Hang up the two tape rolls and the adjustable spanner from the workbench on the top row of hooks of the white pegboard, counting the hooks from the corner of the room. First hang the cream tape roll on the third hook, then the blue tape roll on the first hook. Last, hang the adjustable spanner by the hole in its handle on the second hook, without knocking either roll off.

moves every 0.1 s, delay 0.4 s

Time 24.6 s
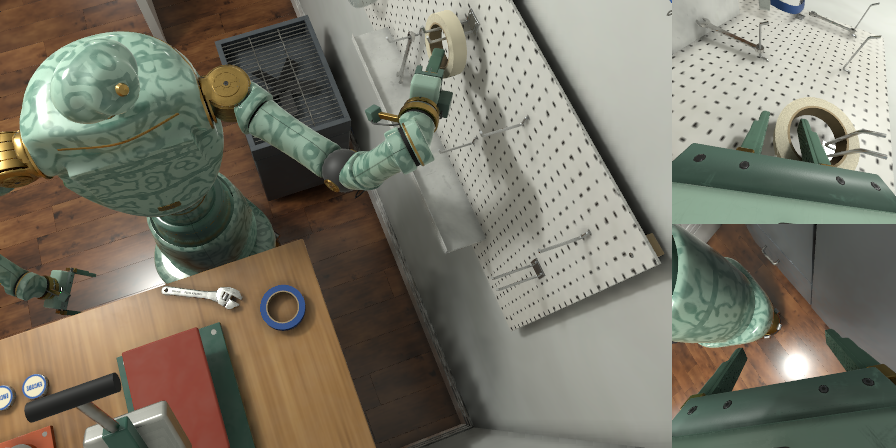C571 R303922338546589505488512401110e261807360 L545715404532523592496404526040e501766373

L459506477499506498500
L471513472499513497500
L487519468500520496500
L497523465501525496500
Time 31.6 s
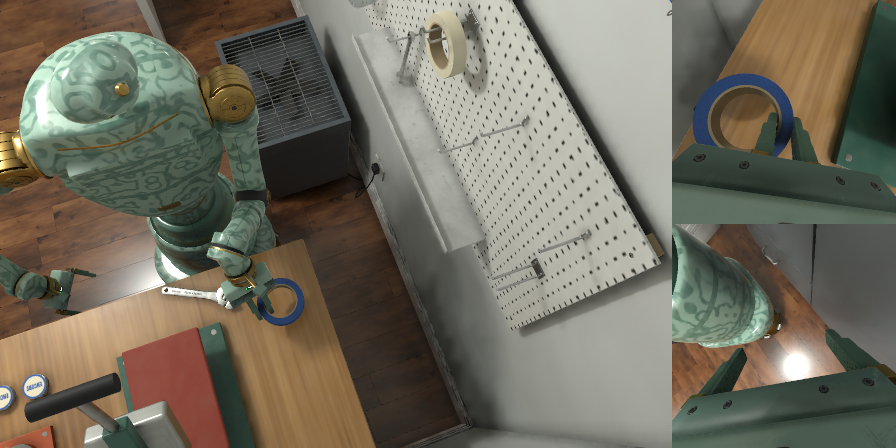C571 R303922338546589505488512401110e262807360 L454828307528582450413500451020e443834384

R500494500e500495501 L499494501e501494501
R500488500e500490503 L500487501e500487502
R500483500e500485504 L501481501e499481503
R501478500e499480504 L500477501e499478502
R500474500e497476503 L500473501e500475500
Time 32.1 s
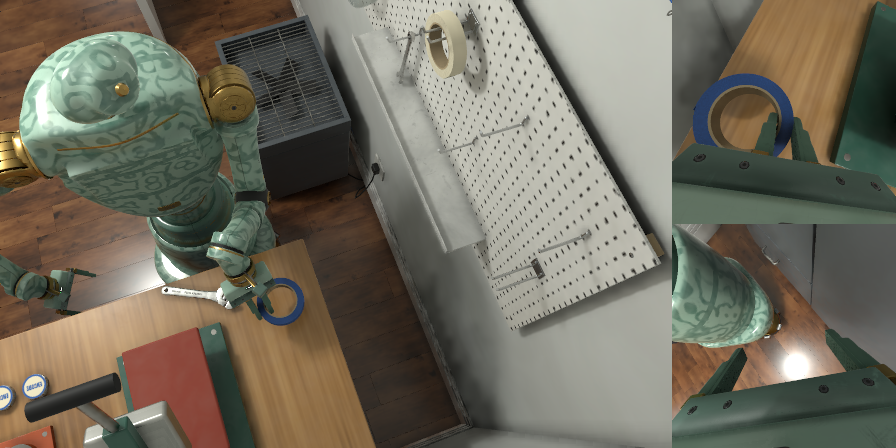C571 R303921338546589505488512401110e261807360 L454827307528582450413500451020e443833384

R500473500e497475502 L500473501499500500500e500475500
R500476500e498477502 L500475500e499476501
R500480501e500481503 L500480500e498478503
R500480501e500481503 L500480500e498478502
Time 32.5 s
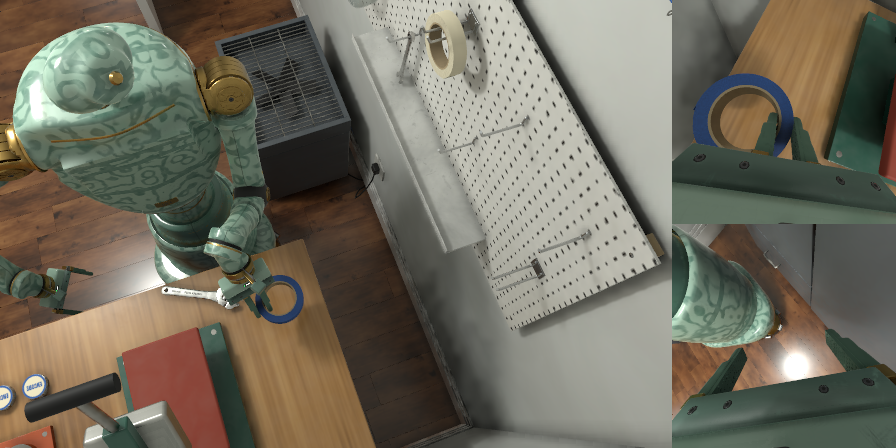C571 R303914338546589505488511401110e261800362 L454819307528582450413500451020e443826384

R500479500e500480503 L500479501e499478501
R500480500e500481503 L500479501e499478502
R500480500e500481502 L500480501e499478502
R500481501e500481502 L500481500e499478502
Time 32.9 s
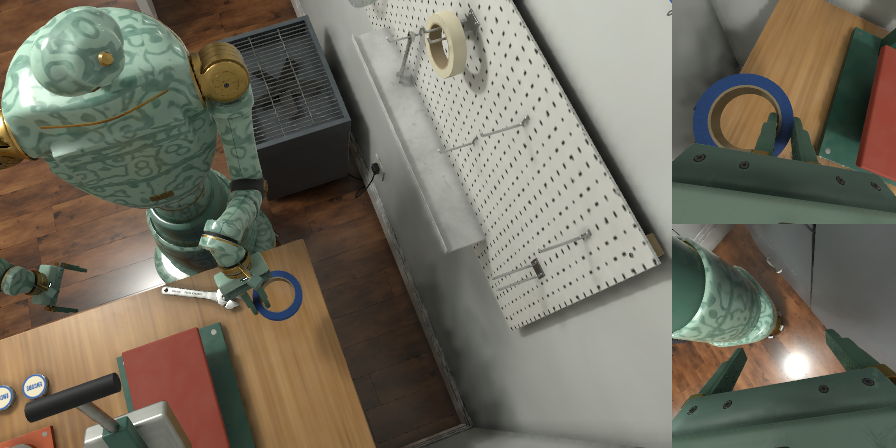C571 R303904338546589505487511401110e260791363 L454809307528582449413499451020e442816385

R500480500e500480502 L500480500e499478501
R501479500e500480502 L500479500e499478501
R500479500e500480502 L500479501e499478501
R500479501e500480502 L500479501e499478501
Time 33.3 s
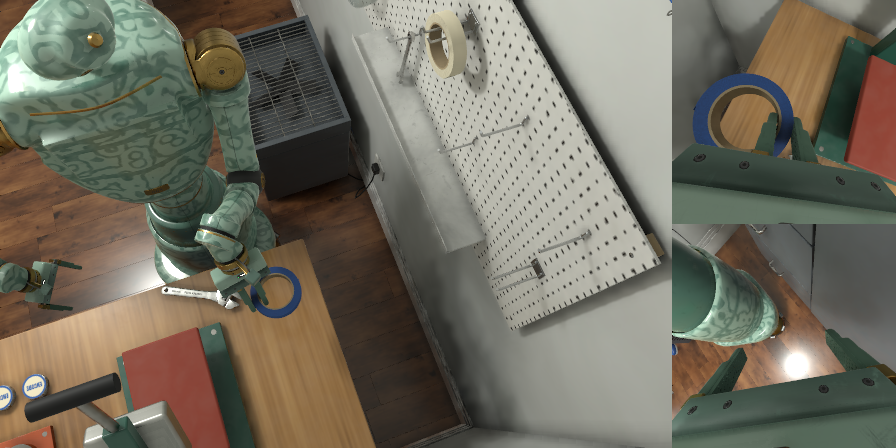C571 R303895338546589505488512401110e260782364 L454800307528582449413499451020e442806385

R500480501e500481502 L500480500501500500500e499478501
R499480501e500481502 L500480500e499477501
R500480500e501481502 L500480500e499478502
R500482500e502482502 L500482501e498479503
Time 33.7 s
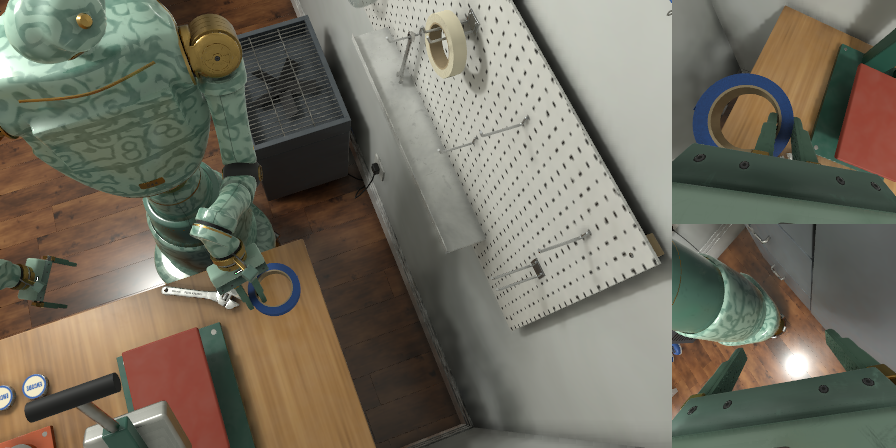C571 R303886338546589505487512401110e260774365 L454792307528582449413499451020e441797386

R500486501e504487503 L501486501e496482505
R500492501e503493502 L501492500e497490503
hold
hold
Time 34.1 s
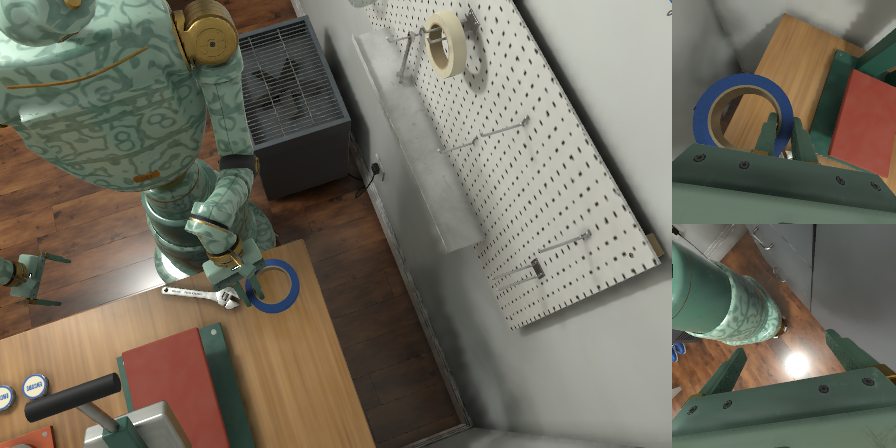C571 R303878338546589505488512401110e260765365 L454783307528582450413500451020e441787386

R500499500 L500499500
hold
hold
L503496499502502498500
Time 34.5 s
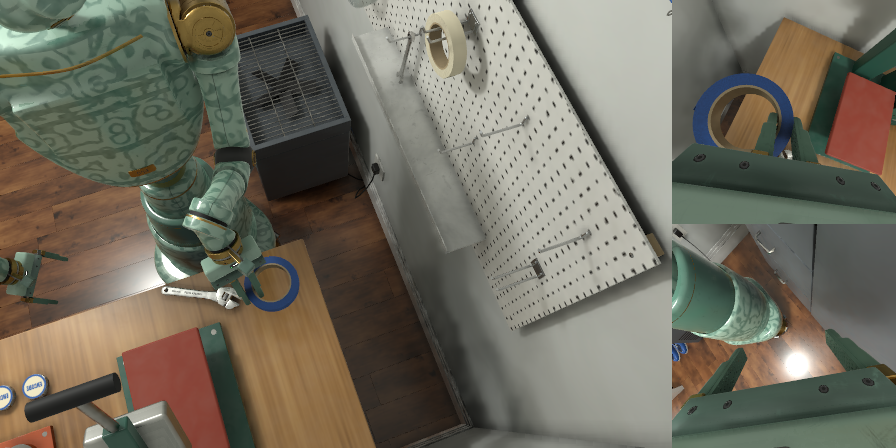C571 R303874339546589505488512401110e262762366 L454780307528582450413500451020e440782388

L508492497504504495500
L518487493508508491500
L528483490512511487500
L537476490514513483500e543471478
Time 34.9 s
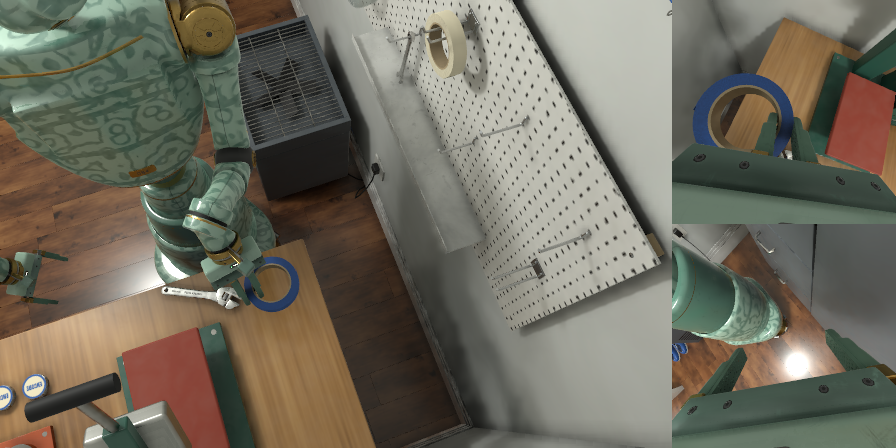C571 R303874339546589505488512401110e261762366 L454780307528582450413500451020e440782388

L542472491514513482500e545468481
L548467493514513480500e544465484
L550464495514512480500
L554461497514511480500
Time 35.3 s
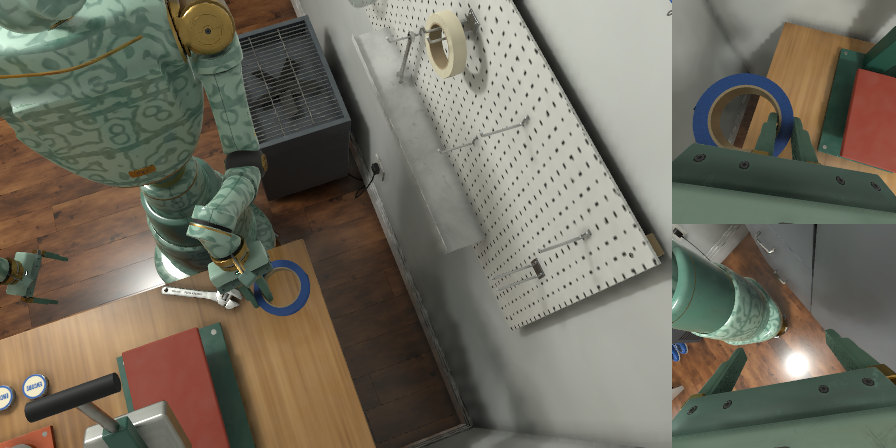C571 R303874339546589505488512401110e261762366 L461775304533584456409516462020e449777381

L556459499514510479500
L557458502513509479500
L557457503512508480500
L557457504512507481500
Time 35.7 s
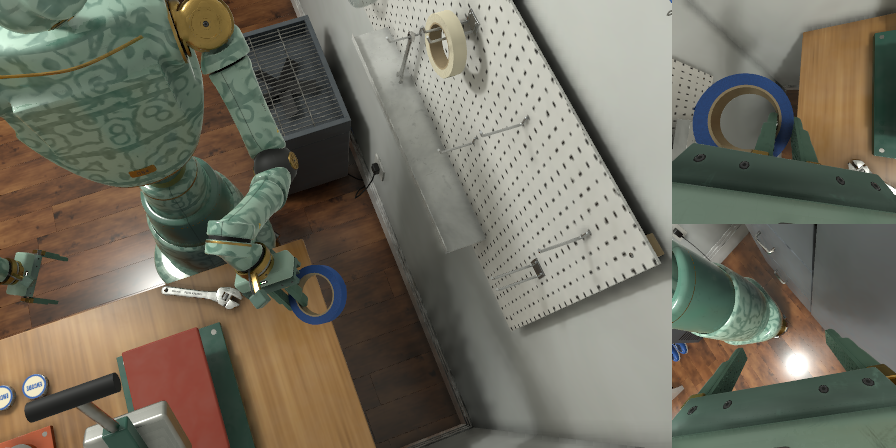C571 R303874338546589505488512401110e262762366 L481762301550580466413548486020e467762374

L556457506512507481500e519477503
L555457507511506482500e519478505
L555457507510505483500e516479504
L554458508510504483500e513481504
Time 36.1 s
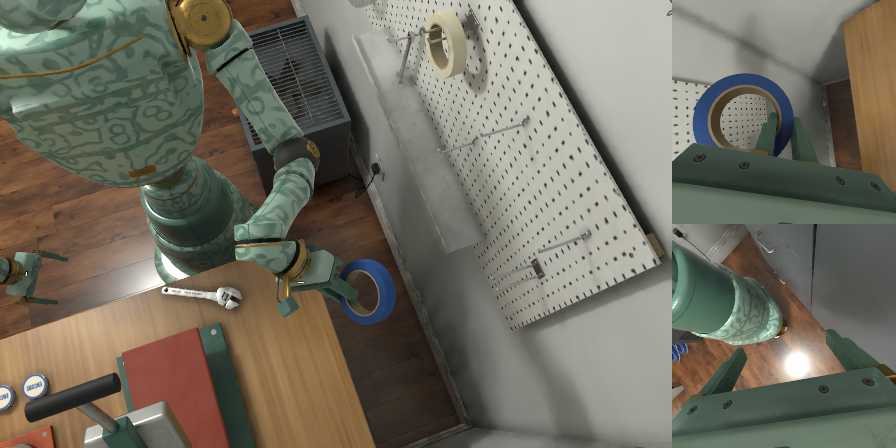C571 R303874338546589505488512401110e262762366 L506745300567569473431571509020e478749373

L553458508510504483500e512481504
L550460508509503485500e510481504
L544464508508503487500e509482503
L531474506506502490500e506487503
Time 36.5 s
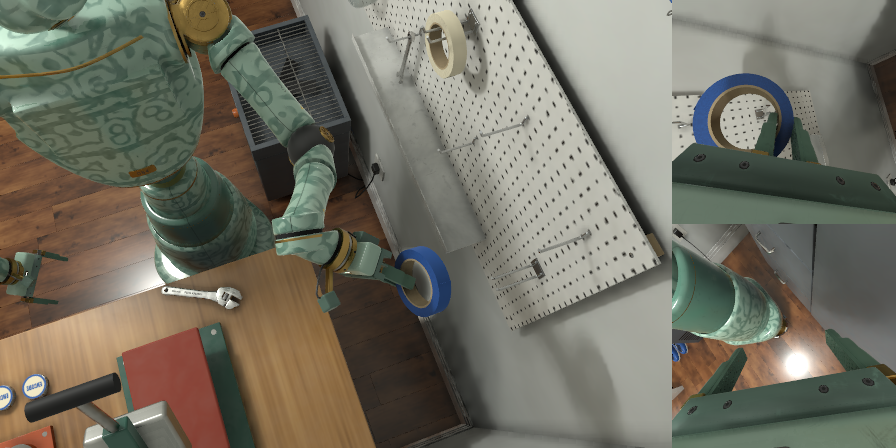C571 R303874339546589505487512401110e261762366 L530727303581554477452583528020e486739374

L519484503503501493500
L508492500501501496500
L502496500
hold
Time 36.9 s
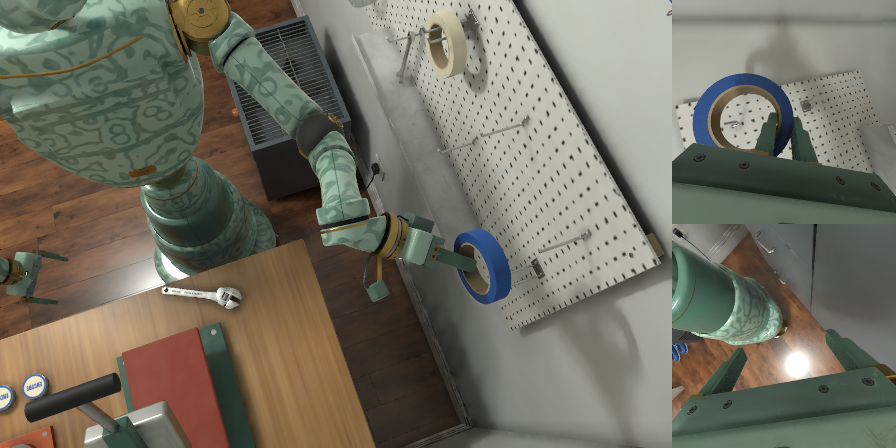C571 R303874338546589505488512401110e261762366 L552711306590539480472586542020e490730375

hold
hold
L503501500
L507502500
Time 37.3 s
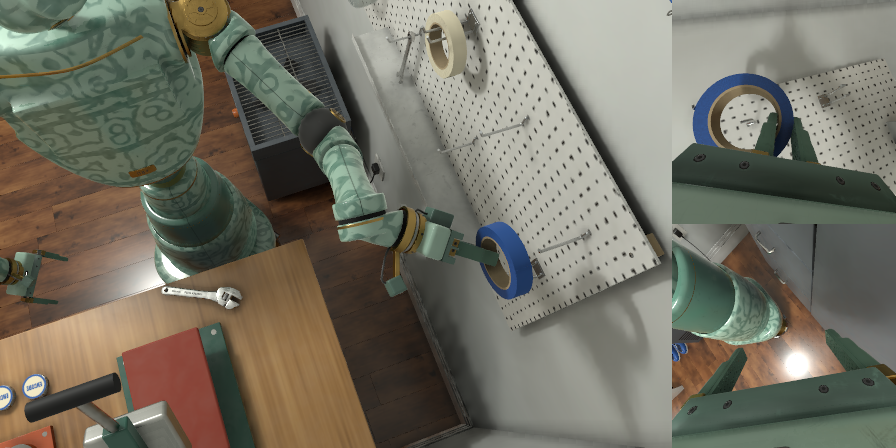C571 R303874338546589505488512401110e262762366 L557706307592533480479586546020e491728375

L514503501500501501500
L520504503
L526503506
L531502510
L532500512
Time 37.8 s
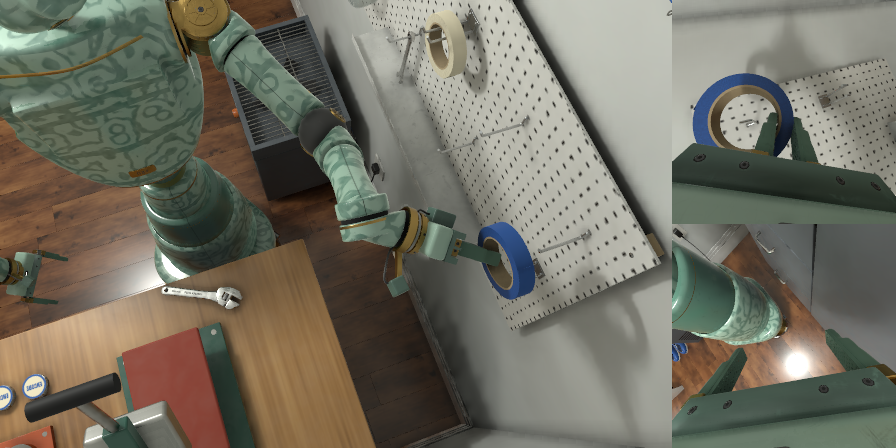C571 R303874338546589505488512401110e262762366 L559707307592533480479586545020e491728375

L530501512
L522508508
L512515505
L504516502
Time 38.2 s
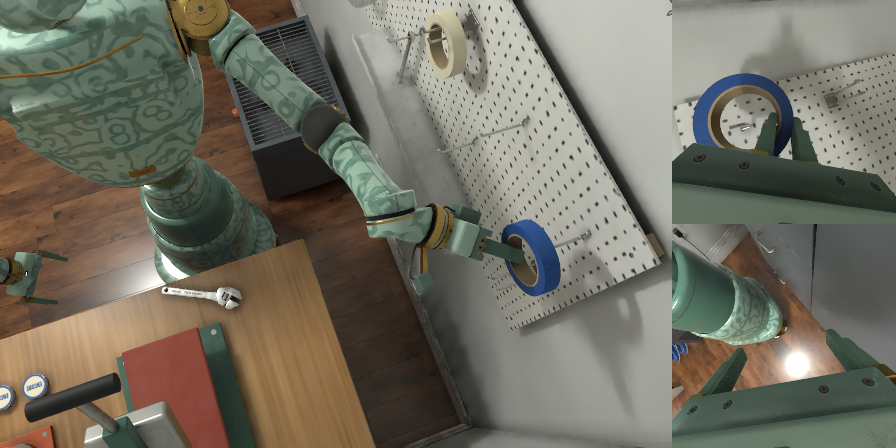C571 R303874338546589505488512401110e262762366 L569709309592534480478586546020e493726376

L501512501
L500506500
L499503500
L499500500
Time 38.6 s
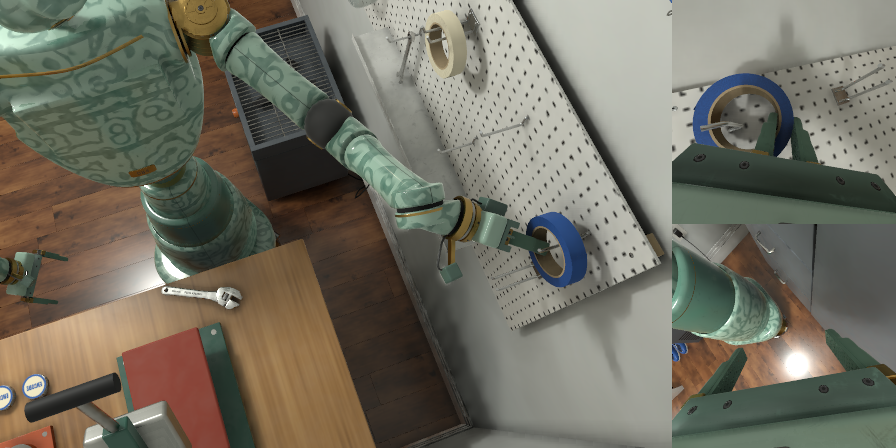C571 R303874339546589505488512401110e262762366 L579712312592534479478586545020e494725378

hold
hold
hold
hold
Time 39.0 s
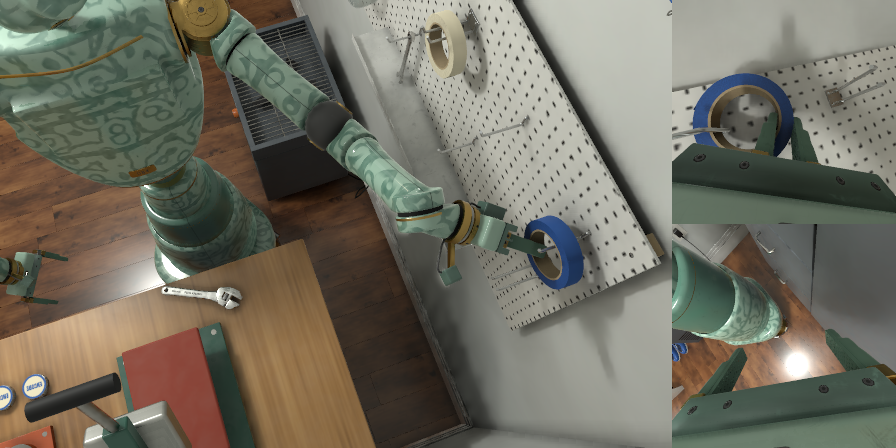C571 R303874339546589505488512401110e262762366 L579716312592534479478586545020e494728379

L499499501
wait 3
L500499500500500500520
hold
hold
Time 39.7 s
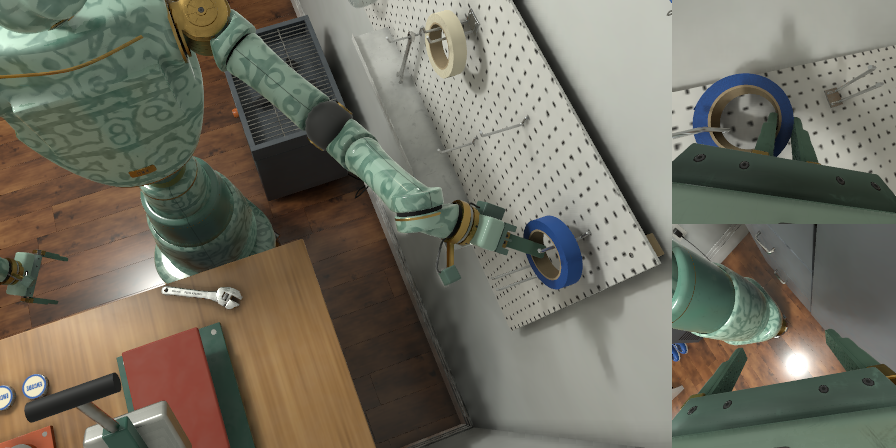C571 R303874338546589505488512401110e262762366 L579716312592534479478586545020e494728379

hold
L498500500
L494500499
L488500496
L480500493e499506501
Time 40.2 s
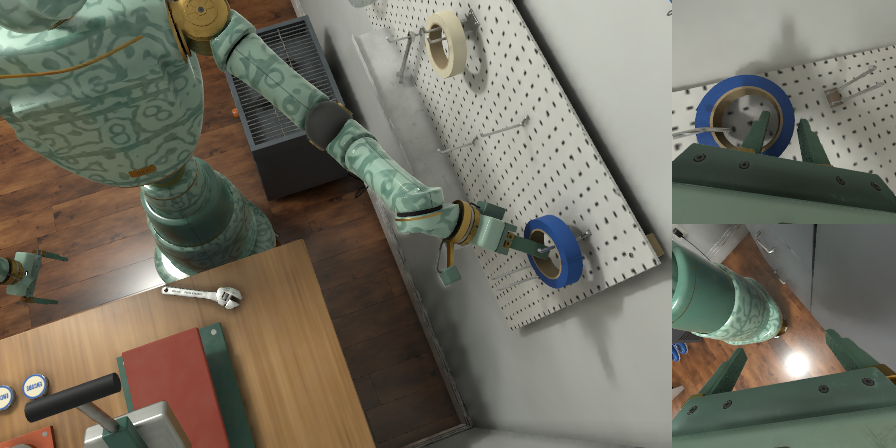C571 R303874338546589505488512401110e262762366 L579716312592534479478586545040e494728379

L469499490
L457499486
L448506486501502501500
L443519491505505504500
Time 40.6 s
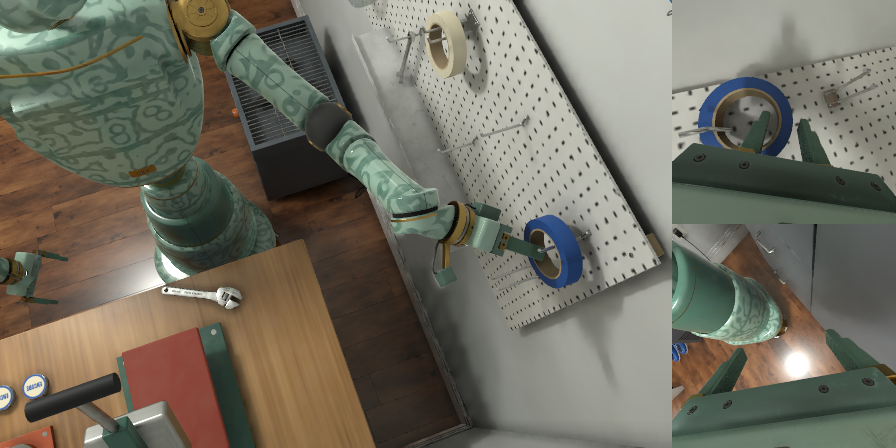C571 R303874339546589505488512401110e262762366 L577716312592534479478586545040e494729379

L443531499508508507500e500524511
L443542506511510509500e503525517
L444548509512511510500e503523518
L444550509512511511500e502520516
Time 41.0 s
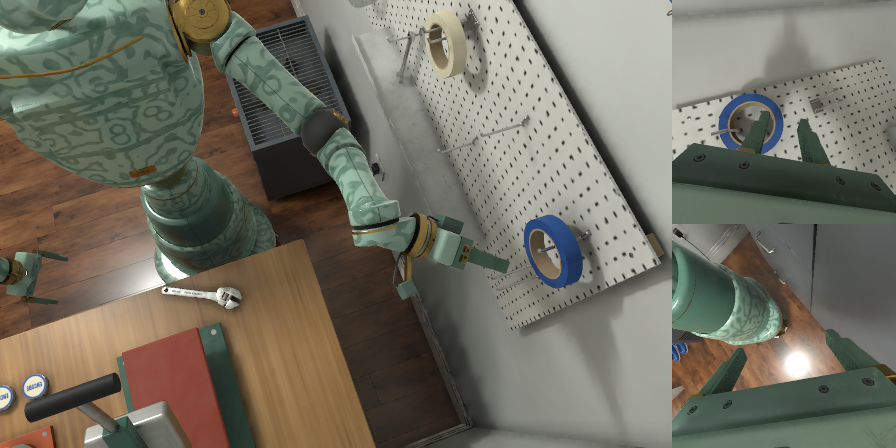C571 R303874339546589505488512401110e261762366 L559717306591535478479586546040e492734378

L443550508513511512500e501516513
L442550508513511512500e500514510
L441550509512511512503
L441550509512511513500
